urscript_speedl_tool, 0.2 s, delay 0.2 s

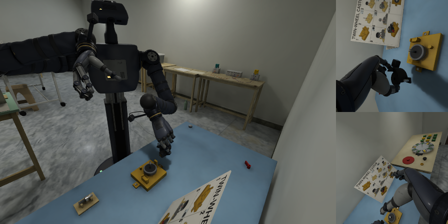R -185 134 448, 76 60 -26, -40 11 -91, 96, tips 15 -12 123, 21 106 124, 4 106 125, -13 107 122, -28 104 102. L 19 438 540, 44 89 11, -22 -1 97, 30, tips 15 -16 124, 15 -77 125, 7 -45 63, -10 -43 56, -22 -42 51. Base. Camera 549, 2 44 90, 100 -5 0

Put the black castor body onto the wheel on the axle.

speedl(in_tool([0.000, 0.000, 0.000, 0.00, 0.00, 0.00]), a=5) # right
rq_move(0) # right
set_thumb([0.000, 0.000, 0.000]) # right
set_index([0.000, 0.000, 0.000]) # right
set_middle([0.000, 0.000, 0.000]) # right
set_ring([0.000, 0.000, 0.000]) # right
set_little([0.000, 0.000, 0.000]) # right
speedl(in_tool([0.148, -0.084, -0.061, -0.14, -0.01, -0.22]), a=5) # left
rq_move(214) # left
set_thumb([0.000, 0.000, 0.000]) # left
set_index([0.000, 0.000, 0.000]) # left
set_middle([0.000, 0.000, 0.000]) # left
set_ring([0.000, 0.000, 0.000]) # left
set_little([0.000, 0.000, 0.000]) # left
set_base([0.000, 0.000, 0.00])
